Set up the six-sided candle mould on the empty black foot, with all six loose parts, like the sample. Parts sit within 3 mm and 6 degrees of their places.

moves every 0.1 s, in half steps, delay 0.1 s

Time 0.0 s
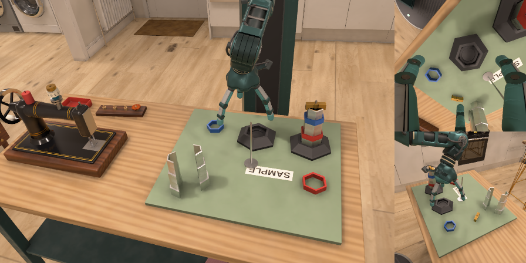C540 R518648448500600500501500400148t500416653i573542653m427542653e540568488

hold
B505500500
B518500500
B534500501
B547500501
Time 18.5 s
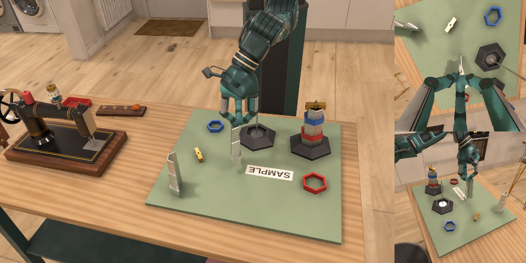C540 R518633422496600503592502540000t500489653i503502649m497502650e556596489

R603488564503524503500t500531478i481484482m521482480
R584498571505522503500i481483482m520482480
R557508569505518503500i482483483m520482481
R522514559504512501500i482483483m520482481
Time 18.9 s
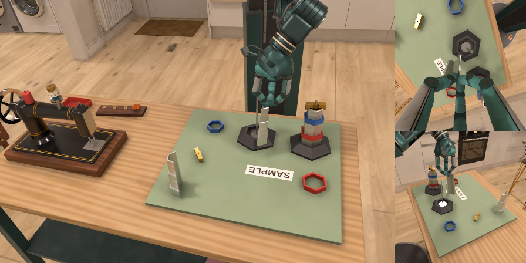C540 R537632436494600505597505524000t500489653i503502649m497502650e563600500

R487516542i482483484m520482481
R469512526502502500500t500532477i483483483m519482481
R470508513i483483484m519481481
R482504504i483483484m519481481
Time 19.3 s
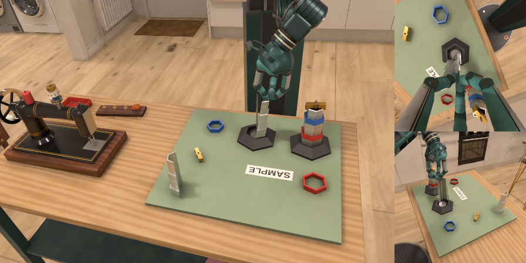C540 R535634444494600507598505520000t500489653i503502649m497502650e562601506

R492502502i484483485m518481482
Ri484483485m518481482
Rt500532476i484483485m518481482
Ri485483485m517481482
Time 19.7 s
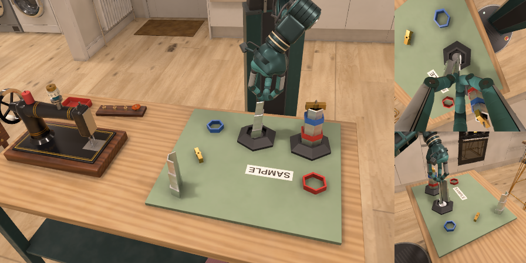C540 R533635445494600507598505520000t500489653i503502649m497502650e562601506

Ri485483486m517481483
Ri486482486m517481483
Rt500533476i486482486m516481483
Ri486482486m516481483
R500498500500502498500i487482487m516480484
R500498500501504494500t500533475i487482487m515480484
R500498500501504487500i487482487m515480484
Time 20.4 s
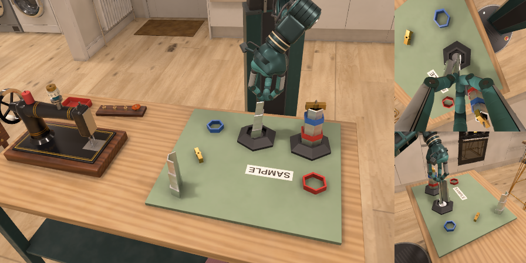C540 R533635445495600507598504519000t500489653i503502649m497502650e562601505

R500500500503504485500i488482487m515480484
R500506500501504487500i488482488m515480485
R500514500i489482488m514480485
R500520500t500533475i489482489m514480485
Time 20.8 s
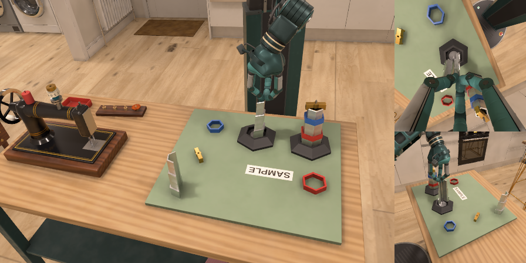C540 R534635444504600508598495516000t500489653i504502649m496502650e561601503

R498524500i489482489m514480485
R498526499t500528481i475486478m526485476
hold
hold
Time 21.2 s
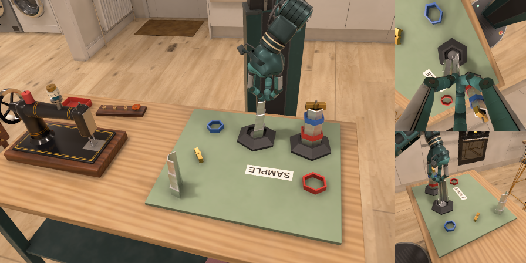C540 R534636445504600507599495517000t500489653i503502648m497502649e561601504

hold
R495524495502498501500t500515492i486492491m514492490
R497522495501498506500t500501500i499500500m501500500
R497520497500498508500t500499500i501500500m499500500
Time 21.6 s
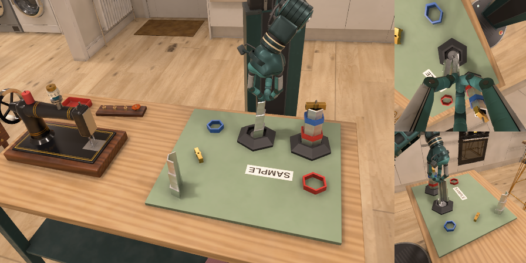C540 R534636445502600507598496517000t500488653i503502648m497502649e561601504

R497518497499498506500t500499500i502501500m499501500
R495514497499498506500t500499499i502501500m498501500
R497502497500498508500t500499499
Ri501501500m499501500
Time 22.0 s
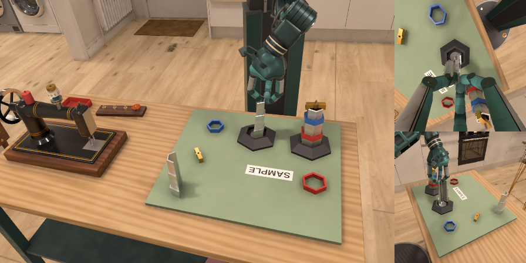C540 R534638444498600507598501518002t500486653i506504649m494503650e562601506

R502498501m499501499
Rm499500500
R500500500
Ri499499499
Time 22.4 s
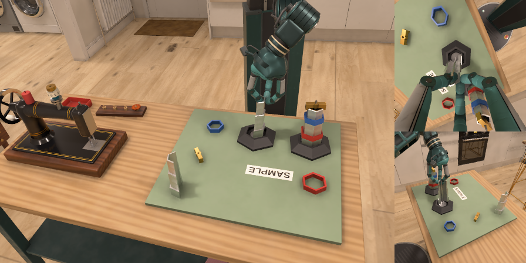C540 R534638444495600507598504519006t500485653i508505649m493504650e562601506

hold
Ri498499499
hold
hold
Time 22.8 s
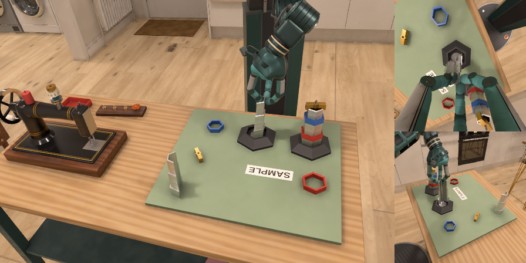C540 R534638444495600507598503519005t500485653i508504649m492505650e562601506

hold
Rt500503500i503502503m499501502
Rt500506500i506503503m500500502
Ri505503503m501499502
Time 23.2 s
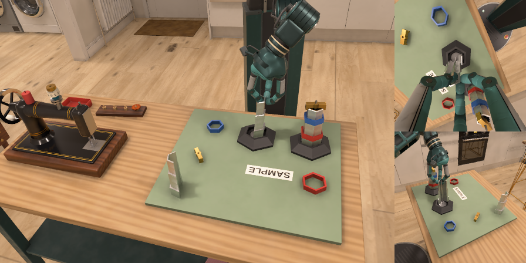C540 R534638444495600507598503519006t500486653i509505651m491505651e562601506

Rt500506499m503498500
Rt500504498i496498498m505497497
Rt500512493i484491491m516491489
Rt500520487i475486482m525486479
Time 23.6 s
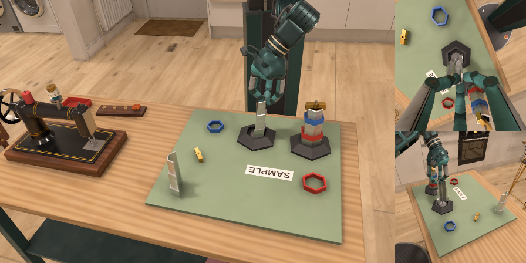C540 R534638444495600507598503519005t500490653i511507652m492505652e562601506

Rt500522485i475486481m527484477
Rt500516490i484491489m520488485
Rt500515491i486492491m518489487
hold
hold
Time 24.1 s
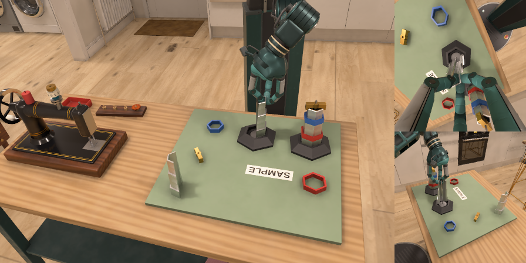C540 R534638444495600507598503519001t500491652i508505650m493504651e562601506

R500500498500504500500
R498500499500508498500
R498502499500512498500
R498504499500512498500m518488486
R498506499m518488486
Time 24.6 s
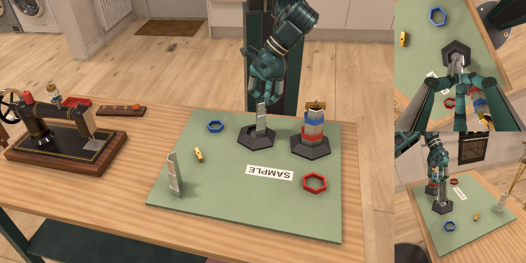C540 R533638444497600507599503514001t500491652i508505650m493504651e562601505

R498506500i486492492m518488487
R500504500m518488487
Rt499516491m518487486
Rt499516491m518487486
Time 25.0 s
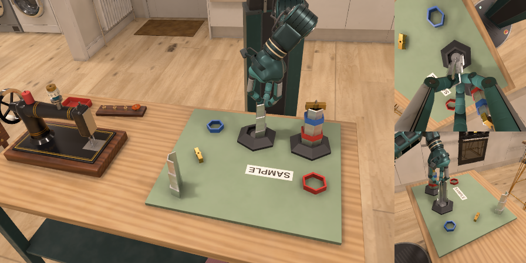C540 R533639444497600507599502511001t500491652i508505650m493504651e561601504

Rt499516491m518487486
Rt499516491m518487486
Rt499516491m518487486
R500500500498502500500t499516491m517486486
R500502502t499516491m517486486
R500502502t499516491m517486486
